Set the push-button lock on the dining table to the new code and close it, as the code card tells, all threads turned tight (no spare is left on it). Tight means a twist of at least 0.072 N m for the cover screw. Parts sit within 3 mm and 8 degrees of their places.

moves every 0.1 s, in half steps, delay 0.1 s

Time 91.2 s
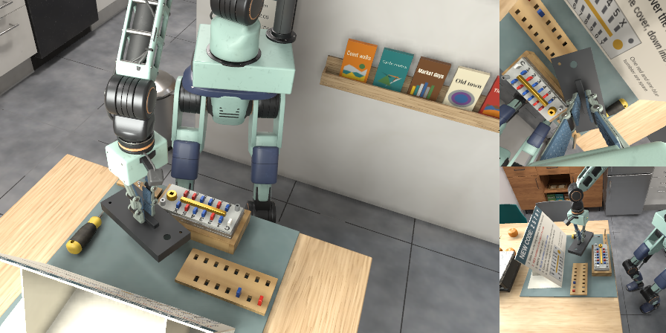C543 R467681408501600501419502442013e480554474

R540500530504616501500
R540498530504614501500
R538498533504616501500
R540498532504618501500
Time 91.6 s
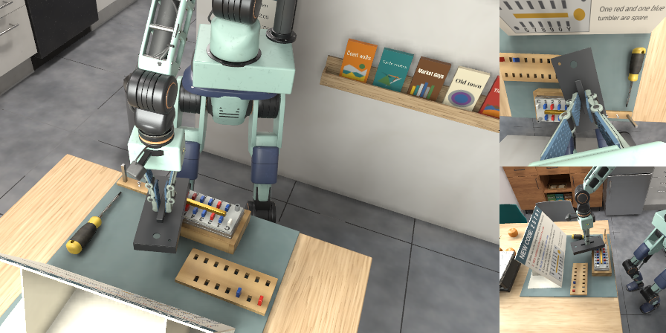C543 R475681414502600502403502525013e491550475

R540500532504618501500
R540500532507618503500
R538500533507616503500
R540502530505616503500
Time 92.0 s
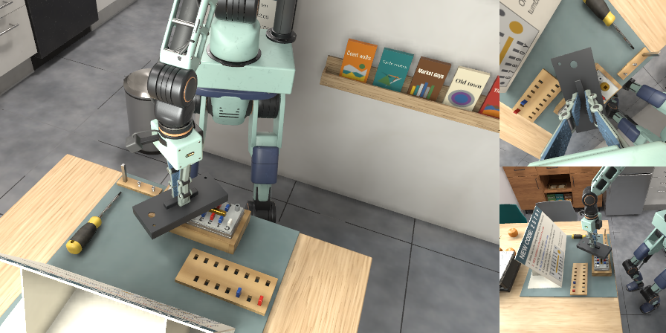C543 R484681421504600503458498591013e502547477

R533506528505604503500
R523510520505584503500
R515510511504556501500
hold
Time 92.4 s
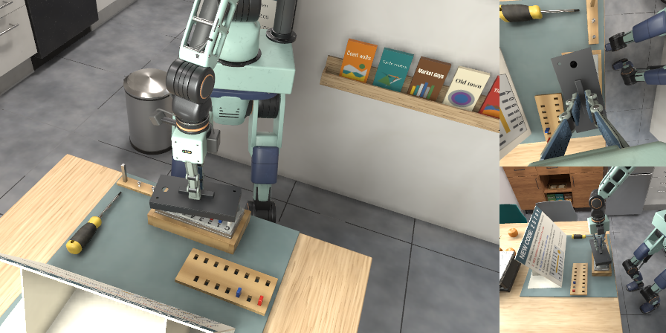C543 R490683426504600504527495596013e510547478

R500500502500504500500
hold
hold
R500510500500502502500
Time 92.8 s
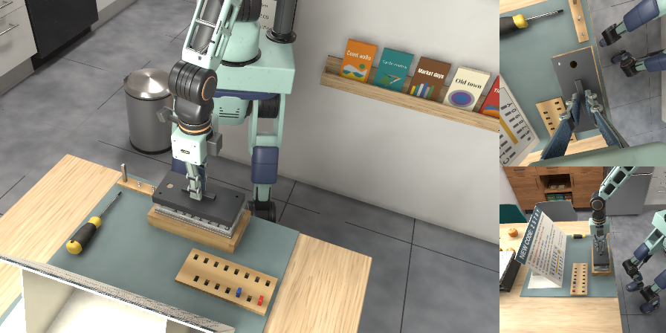C543 R490683427504600504532495594013e510547478

R500518500
R502522500
R500518500
R505512503
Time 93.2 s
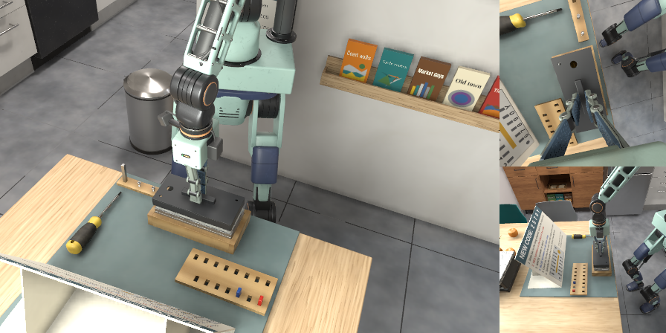C543 R490687427504600504533495594013e510550475

R507502505498500500500
R507500505497500503500
R505504503495500505500
R503506503495500505500
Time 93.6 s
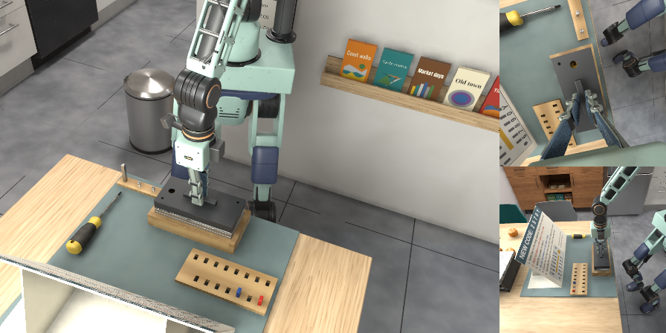C543 R491689427502600502533498594013e512549476

R502504502497500503500
R500504500
R498504498
hold
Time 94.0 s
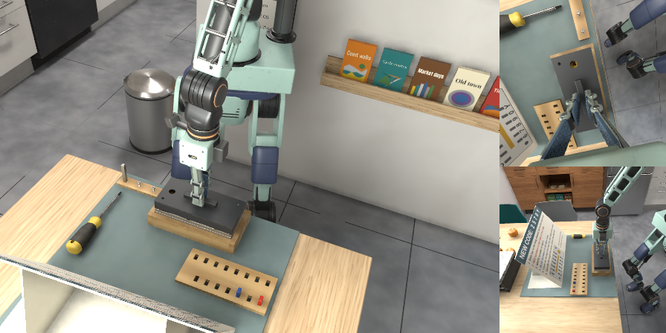C543 R492690428500600500533501594013e512549476

hold
R500500500
hold
R500502500500500500510
R500502500500500500507
hold
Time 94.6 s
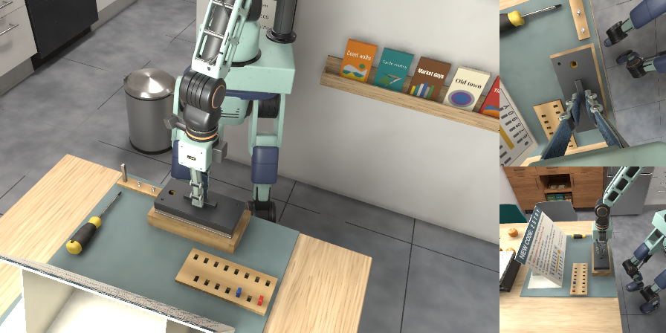C543 R491690428500600499533500594015e512549476

hold
R500496500
R500480502500498500500
R495464505500490500500
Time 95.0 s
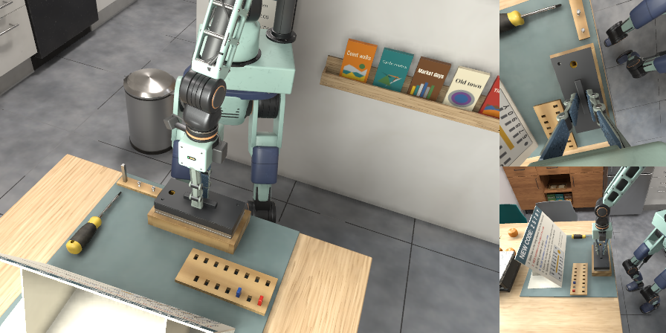C543 R491690427500600500533500594020e512548477

R473468518500456500500
R446480535500418500495
R432494544500398500500
R429502549500390500500
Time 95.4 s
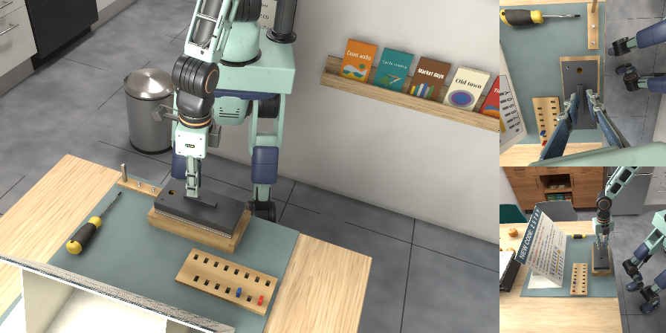C543 R484684433500600499492501600016e503543483

R431512548502388502500
R430520546502388502500
R436532543500388500500
R441546540500388500500
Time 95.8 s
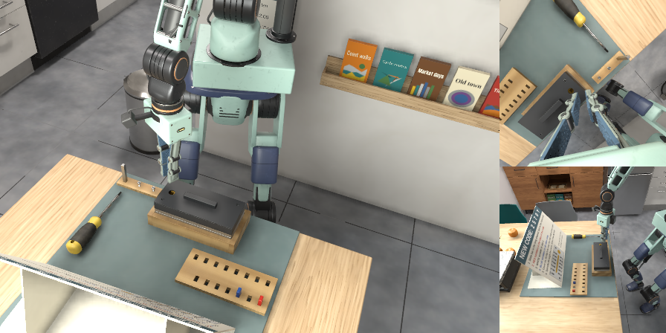C543 R469687443500600499420500561015e487543486

R457556528500396500500
R473560518502406502500
R488550509500432502500
R496532501500462500500
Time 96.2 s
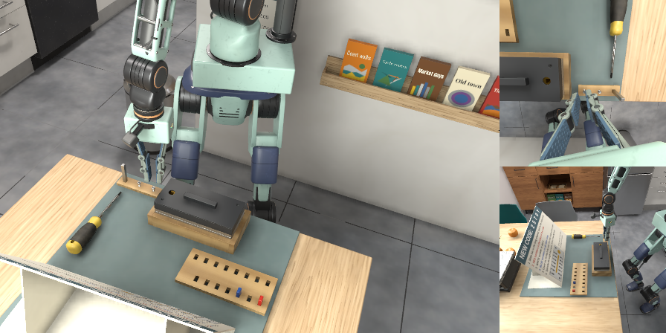C543 R461699449500600500400500491015e474550482

R500514502500482500500
R500504500
hold
hold
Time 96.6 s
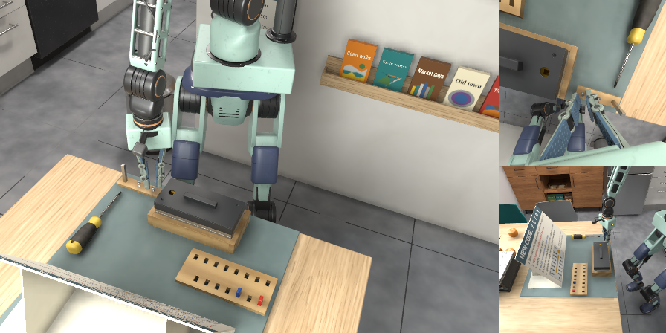C543 R460702449500600499402500479015e473551481

R500506500500502500500
R500512500
R500516500
R500514500
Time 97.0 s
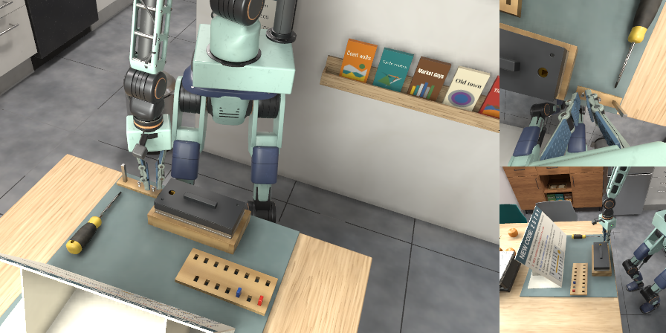C543 R460704449500600500402500480015e472552480

R500510500
hold
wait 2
R500498500500500500485
hold
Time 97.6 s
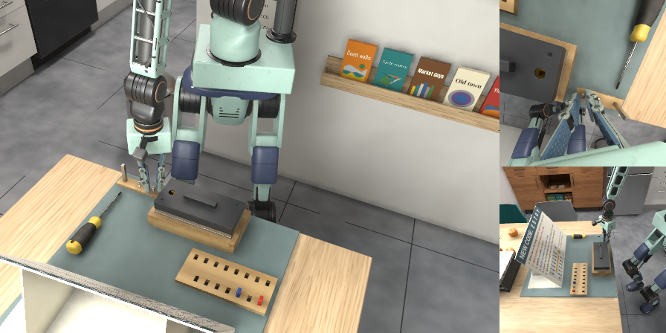C543 R460705449500600499402500480015e472553479

R500500500
hold
hold
hold
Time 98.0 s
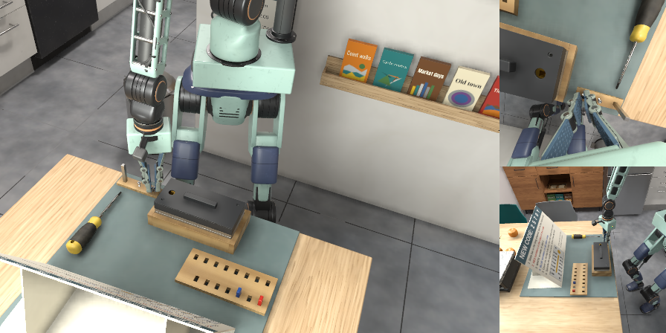C543 R460705449500600500402500480007e472553479

R500490500
R500472500
R500456500500480500500
R502448498500444500500
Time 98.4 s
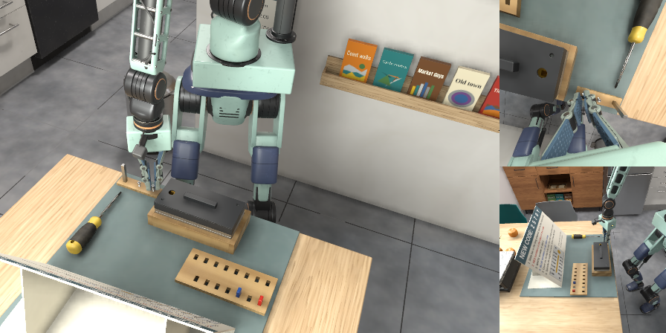C543 R460701449500600499402500478007e473549483

R504448491502414500500
R508450482502398500500
R512458471500394500500
R518466461500392500500
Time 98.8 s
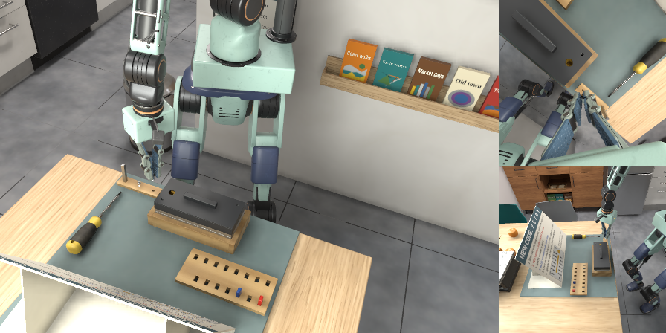C543 R462690446500600500435500424007e472545492

R521476456500392500500
R522486450500392500500
R524492450500392498500
R526498449500392498500
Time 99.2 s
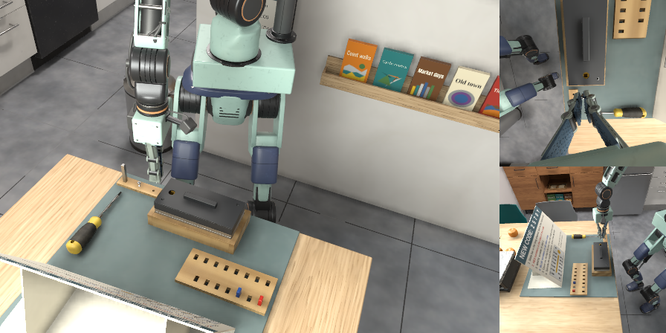C543 R466685436500600500511500401007e466548492

R519502457498408500500
R513506468498432500500
R509506484500460500500
hold
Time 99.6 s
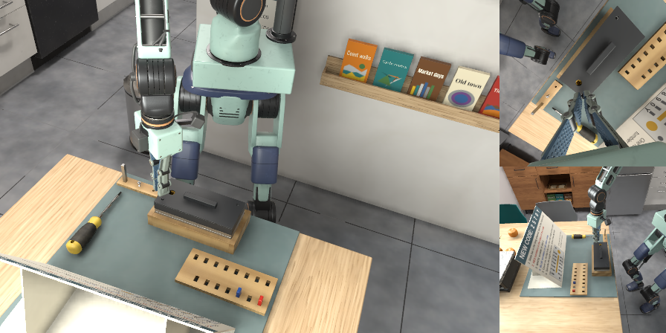C543 R470686428500600499566499425007e462552488

hold
R500500500
hold
R500502500
R500504500
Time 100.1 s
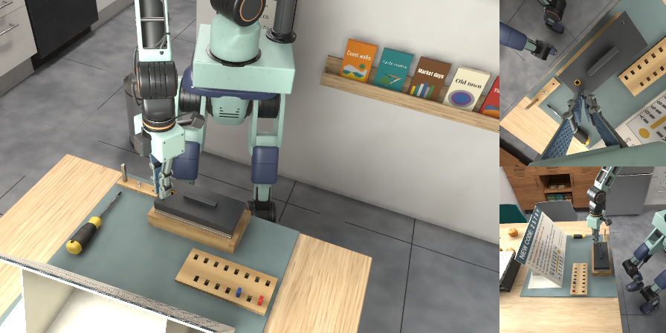C543 R471686427500600499568499427007e462552488

R500510500502500498500
R500514500
R500514500500500500500
hold
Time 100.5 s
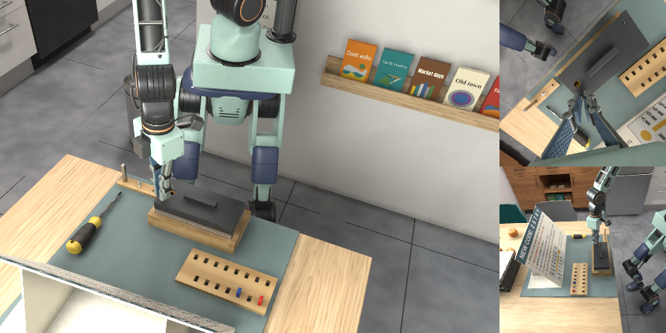C543 R470688427501600500568499427007e461554487

hold
hold
R500508500
R500514500500508500500
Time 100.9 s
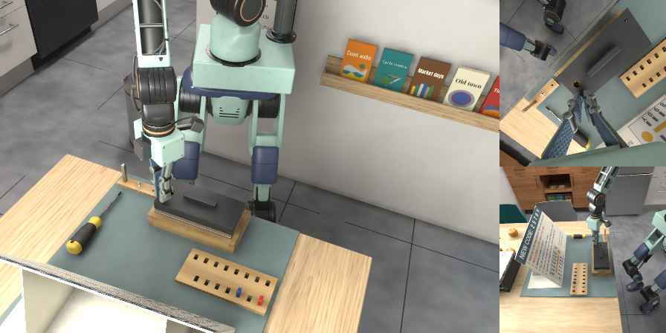C543 R471689428501600500568499427007e461554486

R500510500500548500500
R500506500500594500500
R500506500500616500500
R500506500500622500500
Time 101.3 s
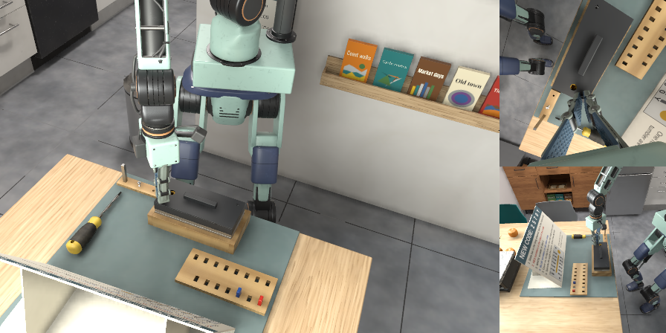C543 R470690428501600499517499402007e466552484

R500506500500620502500
R500506500502620500500
R500506500500622500500
R500506500500622500500
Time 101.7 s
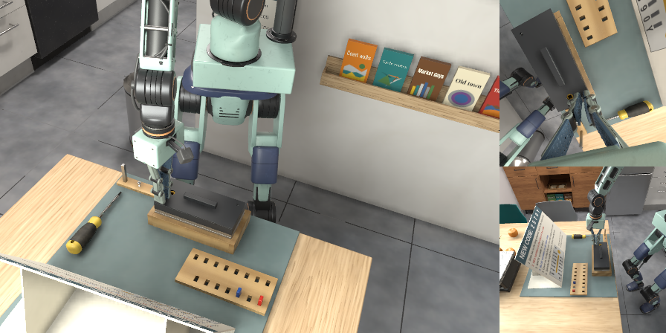C543 R470690427501600499434500425007e475550481

R500504500502620500500
R500504500502620500500
R500504502500622500500
R500504502500620502500
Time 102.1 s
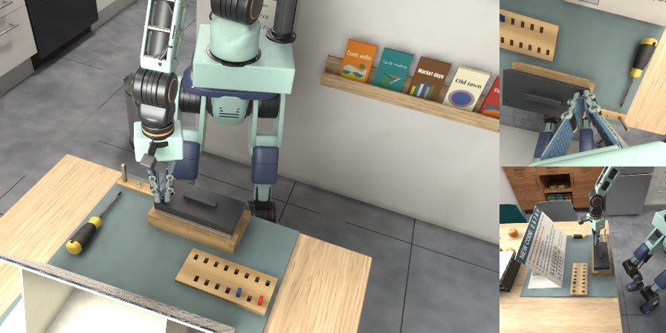C543 R470690427501600499400501504007e483549479

R500504502502620500500
R500504502502620500500
R500504502500620500500
R500504502500622500500
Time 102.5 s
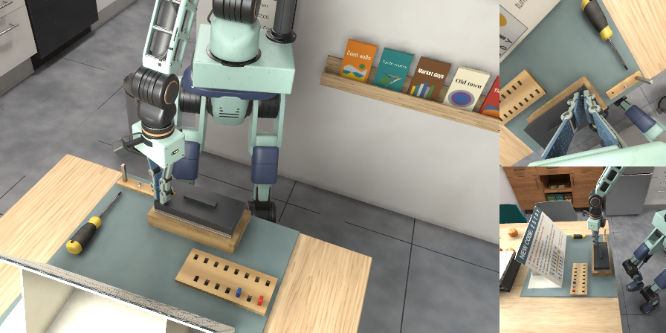C543 R470690427500600499440501580007e492549476

R500504502500622500500
R500504502502620500500
R500504502502620500500
R500504502502622500500
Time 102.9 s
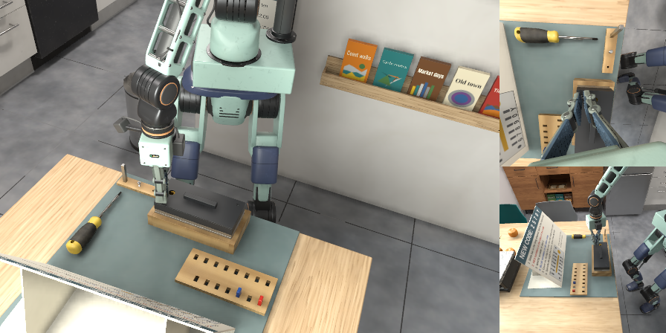C543 R470690428500600499524501597007e500551473

R502504502500622502500
R502504502500620502500
R500504500502622500500
R500504500502614500500
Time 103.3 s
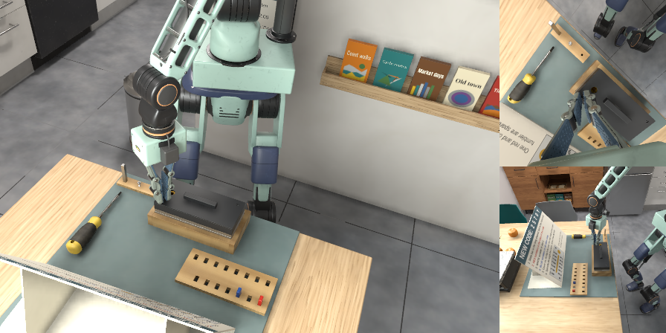C543 R470690428500600499591500542007e509554470

R500504500500572500500
R500504500500528502500
hold
hold
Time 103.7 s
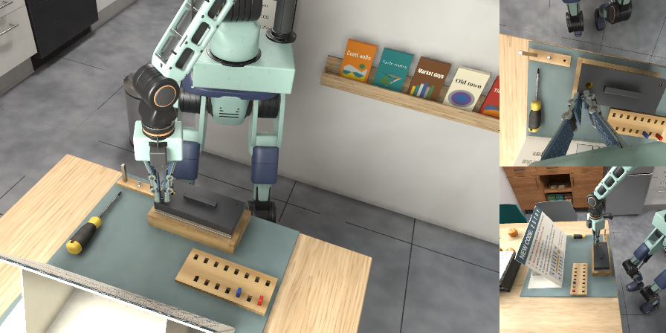C543 R470690428500600500599500511007e513556468

R502502500
R502502500500500500510
R502500500500500498507
hold
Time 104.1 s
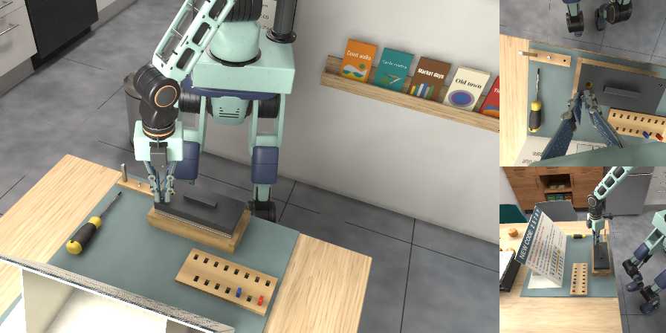C543 R470690428500600500599500511014e513555469

hold
R500500500500492500500
R500500500500450502500
R498498500500406502500
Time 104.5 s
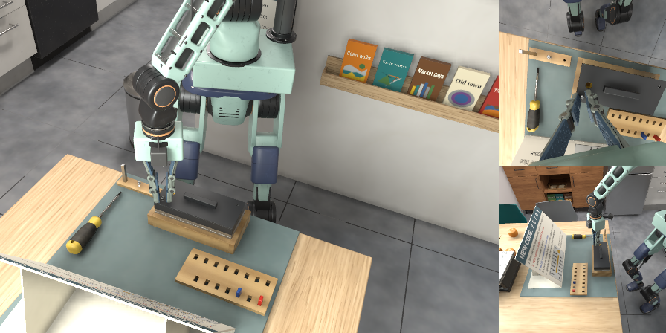C543 R470690428500600500596500526014e512555469

R498498500500386500500
R498498500500380498500
R500500500500380498500
R500500500500380500500
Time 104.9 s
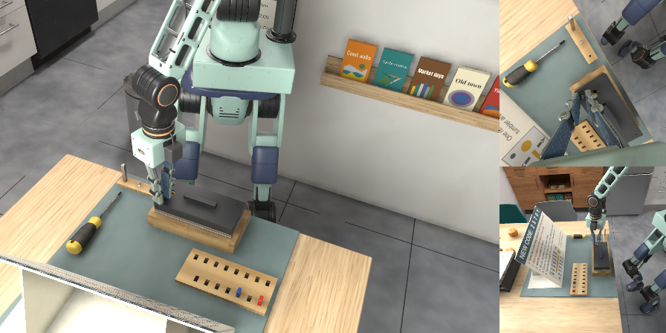C543 R470690428500600500542500591014e503551472

R500500500500382500500
R500498500500382500500
R498500500500382500500
R500500500500382500500
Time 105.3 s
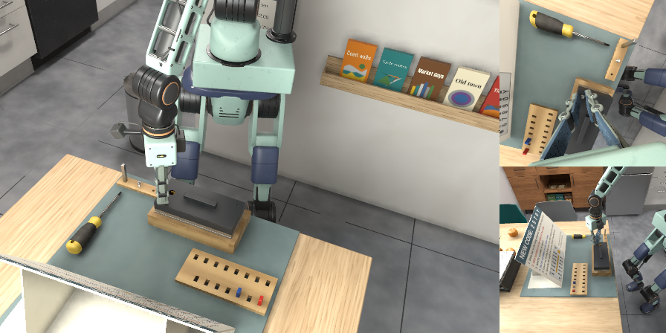C543 R470690428500600500456500590014e495550475

R500500498500380500500
R500500500500380500500
R500502500502380500500
R500502500502382500500
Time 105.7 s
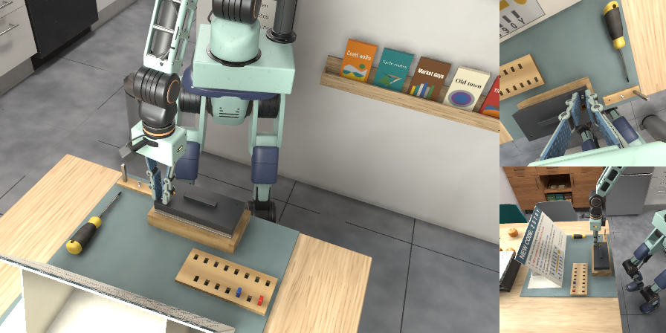C543 R470690428500600500402500522014e487549478

R500500500500380498500
R500500500500382498500
R500500500500380500500
R502502500500380500500e454508512
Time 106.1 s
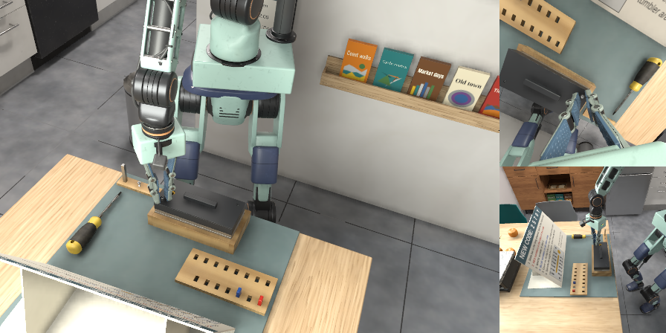C543 R470690427500600499429500429014e478550480

R500500500500382500500
R500500500500382500500
R502502500500382500500
R500502500500380500500
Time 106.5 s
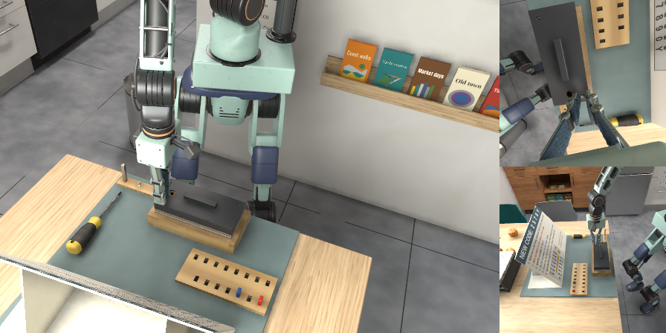C543 R471690427500600499499499400014e469552483

R500500500500380500500
R500500500500388500500
R500500500500430500500
hold
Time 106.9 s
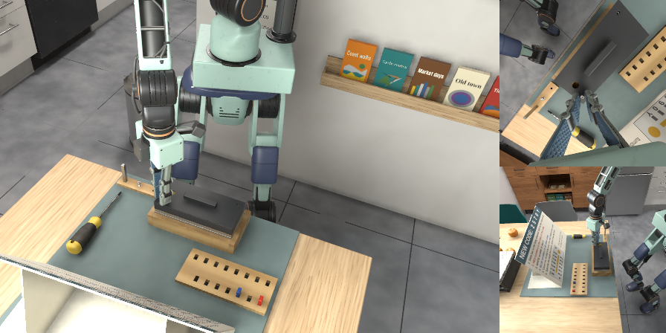C543 R470690427500600499567499426014e461554486

hold
hold
R500500500500500500486
hold
hold
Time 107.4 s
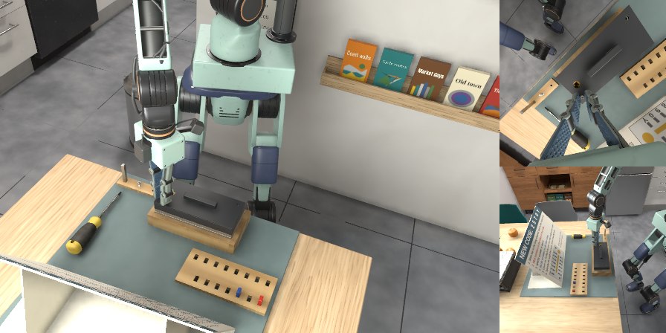C543 R471690427500600499568499427012e461554486

hold
hold
hold
R500500500500526498500
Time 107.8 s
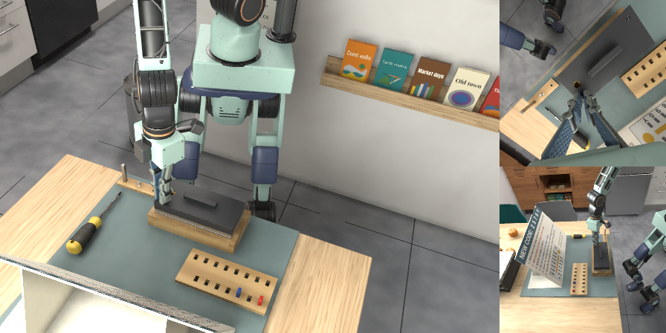C543 R470690427500600500568500427007e461554486

R500500500500574500500
R500502500500608500500
R502502500500618500500
R500502500500620500500
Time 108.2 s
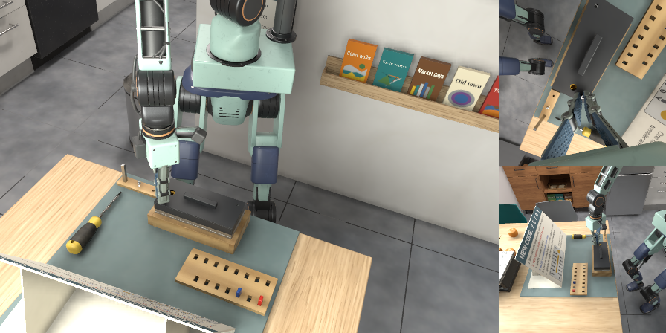C543 R470690427501600499517499402007e468552484

R500502500500620500500
R500502500500618500500
R500502500502618500500
R500502500502618500500
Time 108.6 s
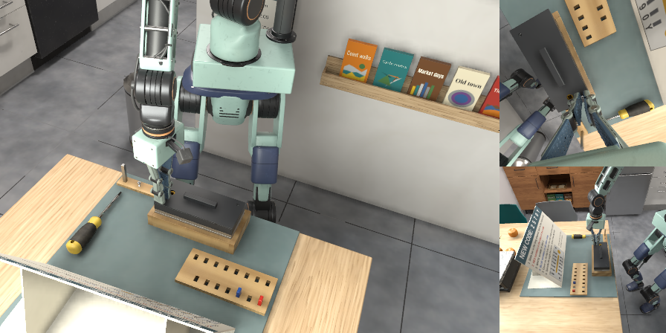C543 R470690427501600499434500425007e476550481

R500502500500618500500
R500502500500618502500
R500502500500620500500
R500502500500618500500
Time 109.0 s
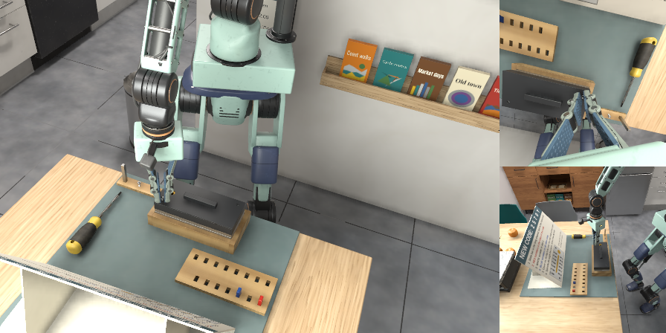C543 R470691427500600499400500504007e485549478

R500500500500620500500
R500500500502620500500
R500500500502620500500
R500500500500618500500
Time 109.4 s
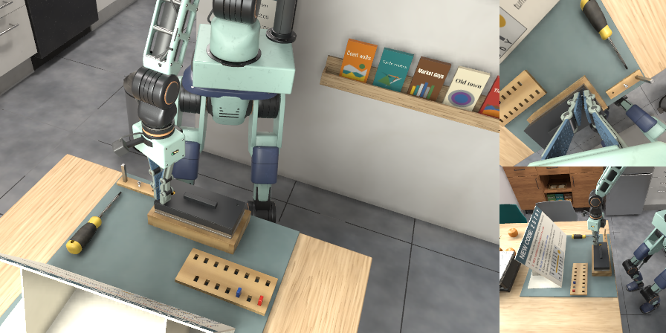C543 R470691427501600500441501581007e493550475

R500500500500620502500
R500500500500618502500
R500500500500618502500
R500500500500620500500
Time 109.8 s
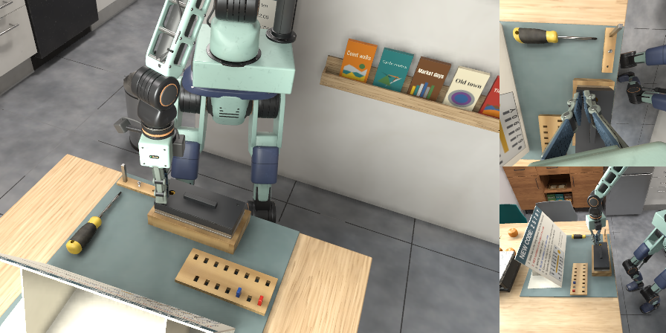C543 R470691428500600499526500597007e502552472

R500500500500618500500
R500500500500618502500
R500500500500618502500
R500500500500590500500
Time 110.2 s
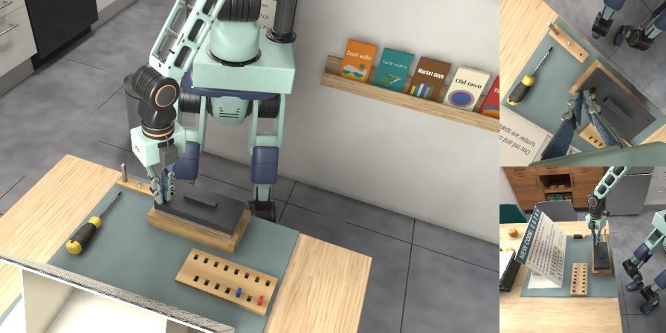C543 R470691428500600499592500540007e511555469

R500500500500544500500
hold
hold
R500498500502500500500
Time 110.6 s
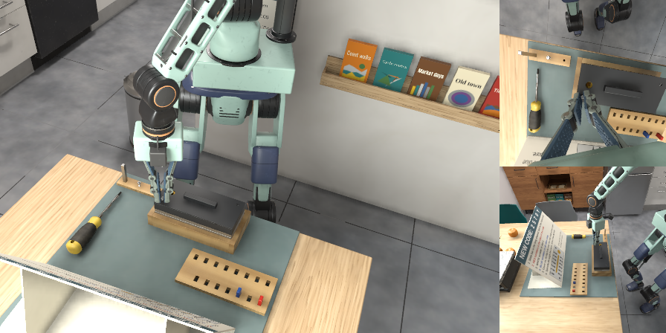C543 R470691428500600499599500510007e513556468

R502498500502500500510
R502496500502500500507
hold
hold
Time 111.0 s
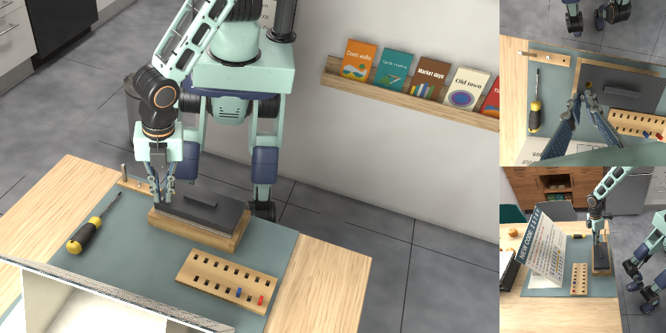C543 R470690427500600500599500510014e514556468

R498502502500492500500
R498500502498450500500
R498500500498406500500
R498498500500384500500
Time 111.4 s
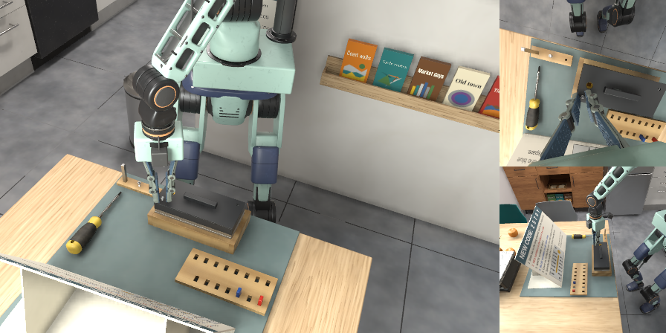C543 R470690428500600500594500534014e510554470

R500500500500380500500
R500500500500380500500
R500500500500382500500
R500500500500382498500
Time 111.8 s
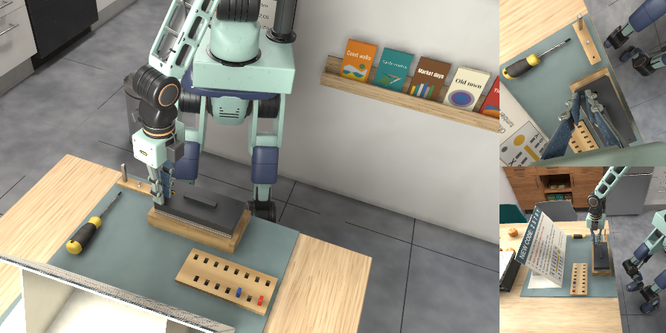C543 R470690428499600500533500594014e501551473

R500500498500378498500
R500500500500378500500
R500500500500380500500
R500500500500382500500
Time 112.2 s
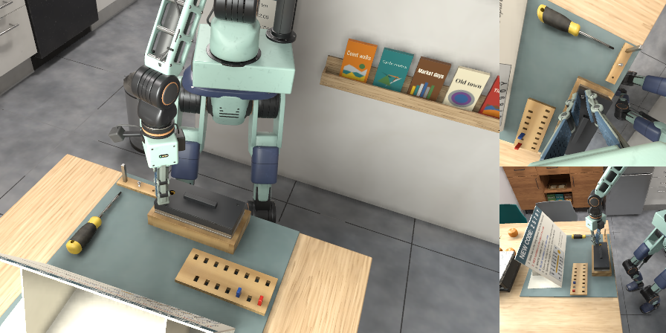C543 R470690428500600499446500584014e492549476

R500500498500382500500
R500500500500382500500
R500500500500380500500
R500500500500382500500
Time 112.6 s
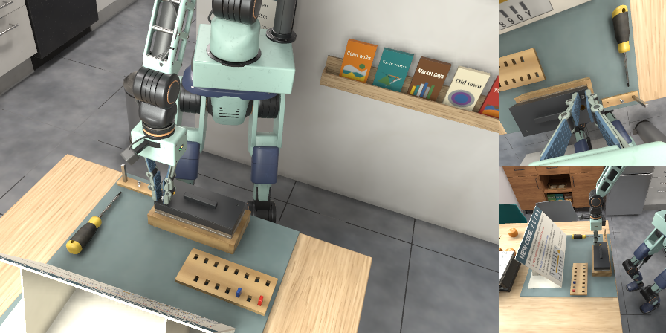C543 R470690427500600499401500511014e484549478

R500500500502380500500
R500500500502380500500
R500502500500382500500
R500502500500382500500
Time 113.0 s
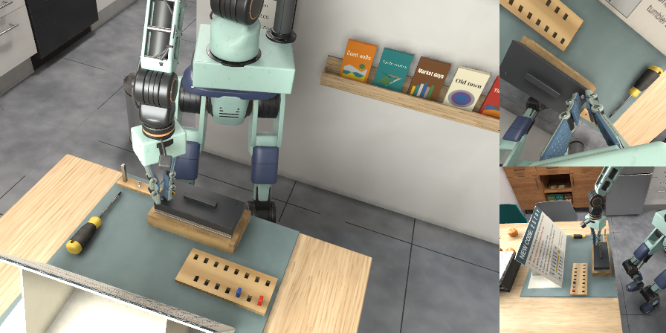C543 R470690427500600500429500430014e476550481

R502500502500380500500e450510515
R502500500500380498500
R500500500500382498500
R500502500500380500500
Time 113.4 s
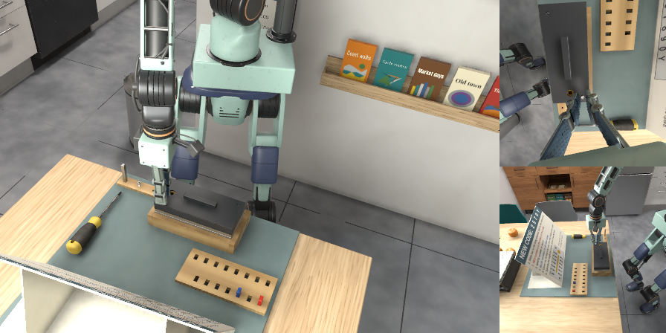C543 R470690427501600499511499401014e466552484

R500502500500390500500
R500500500500430500500
R500500500500476500500
R500500500500496500500
